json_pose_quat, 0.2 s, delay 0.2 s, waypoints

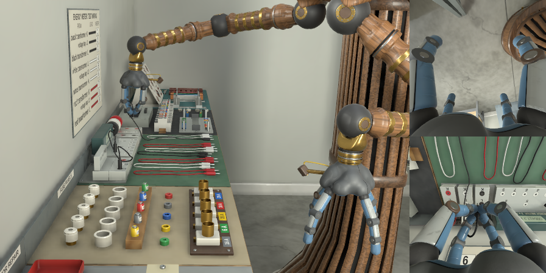R 798 -358 148, 6 0 -100, 69 72 4, 8, tips 0 -14 176, 12 0 176, 0 14 177, -15 0 177. L 158 597 51, 0 0 -100, 45 -89 0, 195, tips 0 110 179, 110 0 179, 0 -110 179, -110 0 179. Base. Camera 550 1700 576, -3 -97 -25, -100 3 3
{"right": {"position": [0.798, -0.358, 0.148], "rotation": [0.030, 0.371, 0.928, 0.011], "gripper": 0.008, "thumb": [0.000, -0.014, 0.176], "index": [0.012, 0.000, 0.176], "middle": [0.000, 0.014, 0.177], "ring": [-0.015, 0.000, 0.177]}, "left": {"position": [0.158, 0.597, 0.051], "rotation": [0.001, 0.973, 0.231, 0.001], "gripper": 0.195, "thumb": [0.000, 0.110, 0.179], "index": [0.110, 0.000, 0.179], "middle": [0.000, -0.110, 0.179], "ring": [-0.110, 0.000, 0.179]}, "base": [0.000, 0.000, 0.000]}

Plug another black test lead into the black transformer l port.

{"right": {"position": [0.836, -0.340, 0.105], "rotation": [0.059, 0.374, 0.925, 0.025], "gripper": 0.000, "thumb": [0.000, 0.000, 0.167], "index": [-0.010, 0.000, 0.161], "middle": [0.000, -0.011, 0.160], "ring": [0.009, 0.000, 0.161]}, "left": {"rotation": [0.001, 0.974, 0.227, -0.002]}, "base": [0.000, 0.000, 0.001]}
